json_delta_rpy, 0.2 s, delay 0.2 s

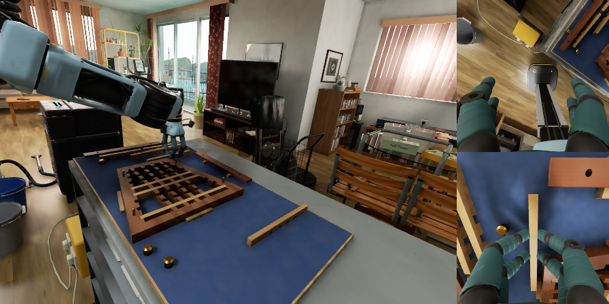R 582 -277 37, 0 0 -100, -53 -85 0, 6, tips 19 -10 130, 19 12 131, -19 12 131, -19 -10 130. L 385 144 308, 0 0 -100, 0 -100 0, 112, tips 19 66 131, 19 -66 131, -19 -66 131, -19 66 131. Base. Camera -172 -666 372, 91 21 -35, 25 -97 8

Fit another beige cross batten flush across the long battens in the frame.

{"right": {"position": {"x": -26.7, "y": -7.6, "z": 17.4}, "grip": 0.00}}
